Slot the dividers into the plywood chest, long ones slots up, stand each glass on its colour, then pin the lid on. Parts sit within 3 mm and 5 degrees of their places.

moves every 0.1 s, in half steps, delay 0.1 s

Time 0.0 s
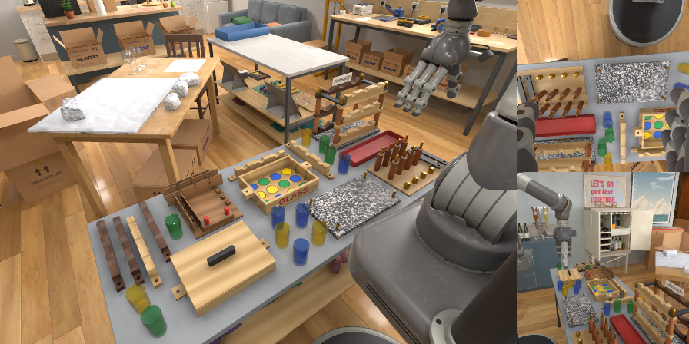C538 R620585447500600500410500455153t500408676i530590678m500590678r470590678e605482356

hold
R500498500
Re498506498
Re493514495
Re491520493
Re491526493
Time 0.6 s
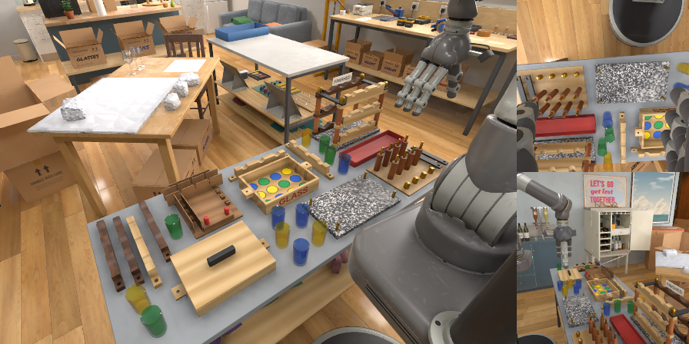C538 R620585448500600500410500455153t500408676i530590678m500590678r470590678e605483355

R500498500e491530493
Re491534493
Re491536493
Re491536493
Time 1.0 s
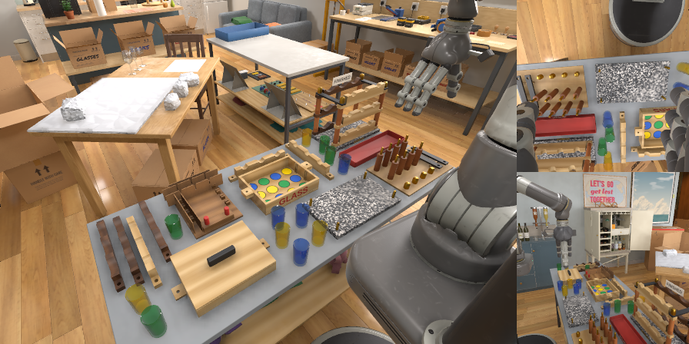C538 R620584447500600500410500455153t500408676i530590678m500590678r470590678e603489354

Re491536495
R500500500e493534495
Re494532497
R500500500e496526499
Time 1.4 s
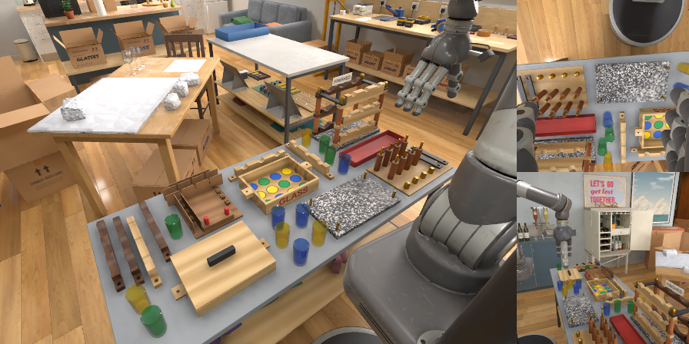C538 R620584447500600500410500455153t500408676i530590678m500590678r470590678e601497352

R500502500e498522498
R500502500e500514500
Re500508500
hold
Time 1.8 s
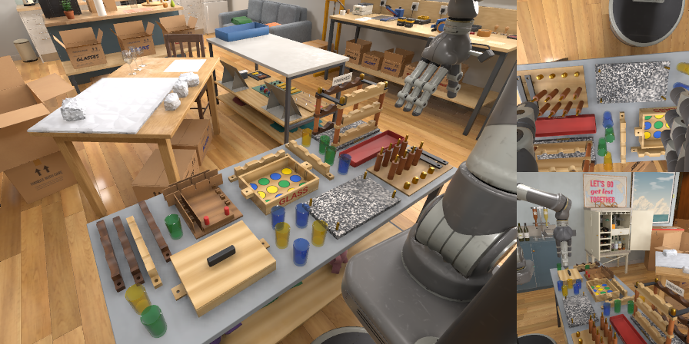C538 R620584447500600500410500455153t500408676i530590678m500590678r470590678e600502352

hold
hold
Ri500503499r500503499
Ri500513494r500513494
Ri500520490r500520490
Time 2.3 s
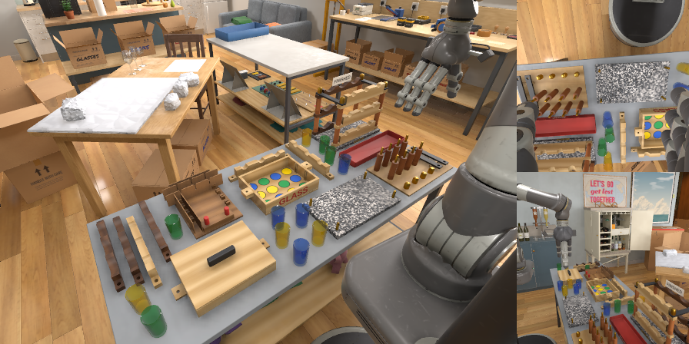C538 R620585447500600500410500455153t500408676i530592678m500590678r470592678e600502352

Ri500528482r500528482
Ri500522485r500522485
Ri500515489r500515489
Ri500507494r500507494
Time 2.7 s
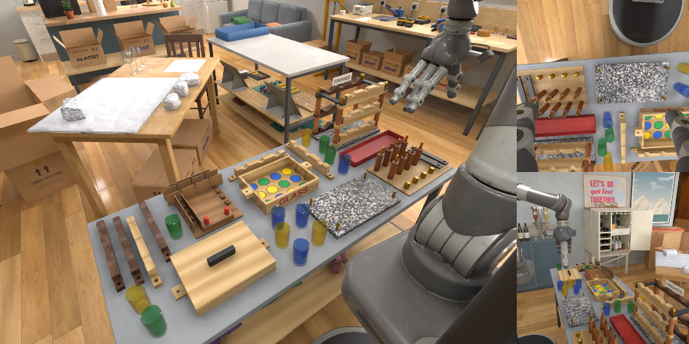C538 R620585447500600500410500455153t500407676i530620661m500590678r470620661e600502352

hold
Rt500501500m500499500
R486504500500504500500t500509500m500491500
R464512499498508500500t500512500m500488500
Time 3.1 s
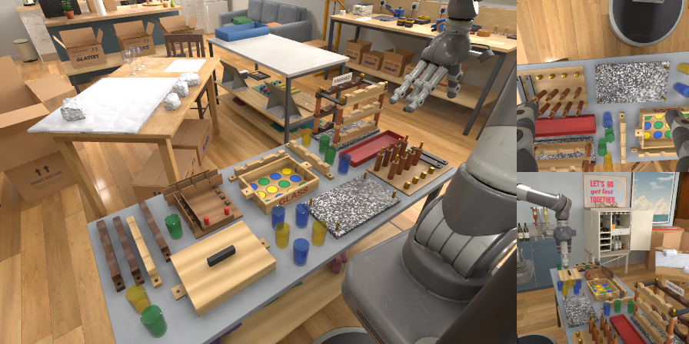C538 R620585447500600500410500456153t500408676i530620661m500589678r470620661e600502352

R433520499496512501500t500511500m500489500
R409528501496520501500t500509499m500490499
R393532501494524501500t500508499m500489499
R387534500494524501500t500507500m500490500
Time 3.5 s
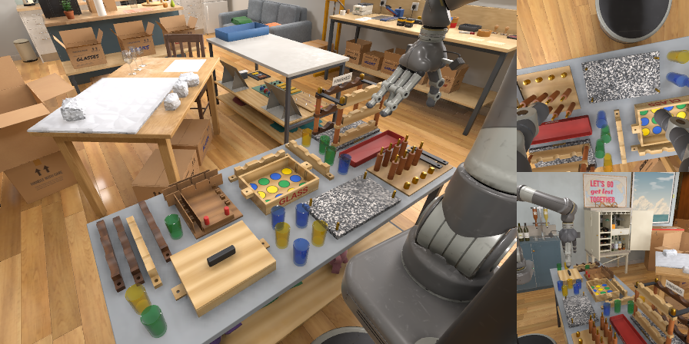C538 R604590447500600497405499468129t500422676i530620661m500574678r470620661e597502352

R385536500494524503500t500507500m500495500
R387534500494524503500t500507500m500497500
R387534500494524503500t500499501m500493501r500504496
R387534500497524505500t500510502i500501499m500475500r500501499e507510537
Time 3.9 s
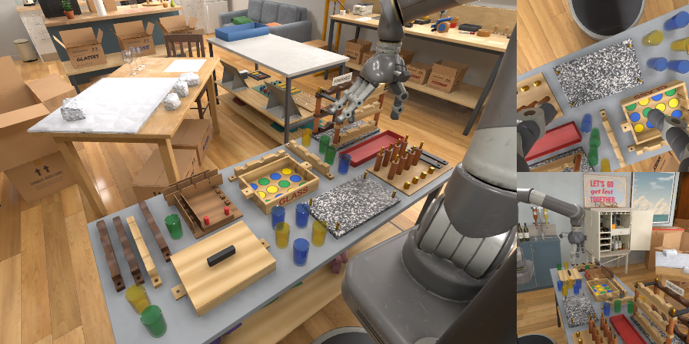C538 R578598447498600492401497486114t500429676i530620661m500566678r470620661e596503357

R385534500497524505500t500502500i500505496m500501500r500505496
R387534500497526505500m500504499
R387534502497526505500t500500498i500505496m500513499r500505496
R387534502497524505500i500504496r500504496
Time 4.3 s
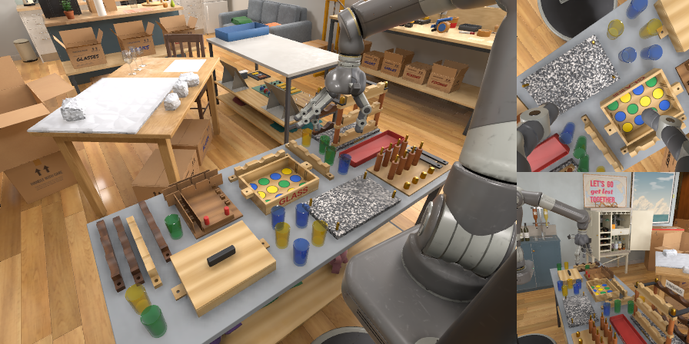C538 R552606447495599489400495506107t500432677i530622659m500561678r470622660e596506367

R387534502497524506500i500502498r500502498
R387534502497526506500
R387534500497526506500
R387534500497524506500
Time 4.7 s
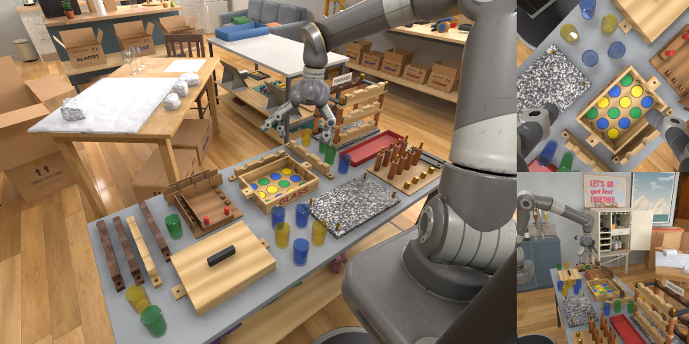C538 R527613446490599487404493526109t500433676i530624657m500565678r470624657e592511380

R389534501497524506500
R387534504499526506500
R387534502499526506500e456534545
R387534500499526508500
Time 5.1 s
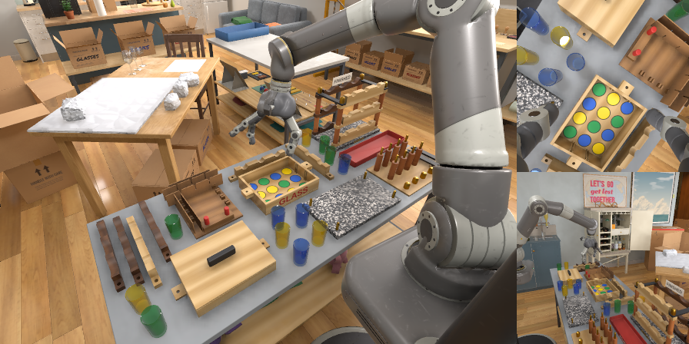C538 R501621446484598487411492544109t500433676i530625657m500565678r470624657e582518391

R387534502499526508500
R387534502499526508500
R387536502499526508500
R387534502499526508500
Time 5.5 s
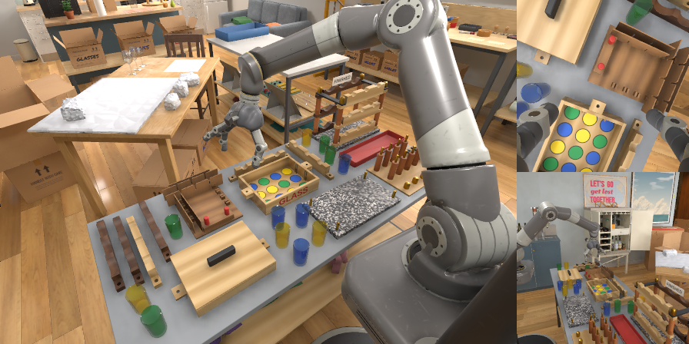C538 R476629445478597488422489561109t500433676i530625657m500565678r470624657e569527400

R387534502501526508500
R387534502501526508500
R389534503501524508500
R394532505501524508500
